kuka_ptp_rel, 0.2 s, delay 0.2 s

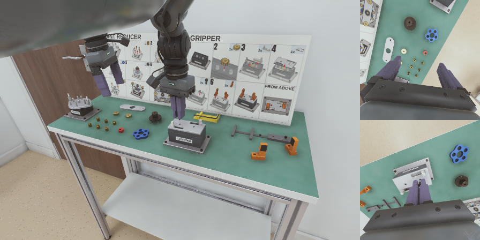R joints 96 -11 -134 78 -46 14 -169, 457 50 106, 0 0 -100, 15 99 0, 7. L joints 90 57 -109 105 -64 -2 -119, 458 291 169, 4 -13 -99, -97 -24 -1, 94. Torso joints 576. Base. Camera -35 -183 415, 77 36 -52, 39 -92 -5

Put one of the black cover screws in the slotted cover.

R: PTP_REL {A1 -0.81, A2 -0.23, A3 -0.50, A4 -0.77, A5 0.34, A6 -0.19, A7 -0.27}
R: GRIP(0.2)
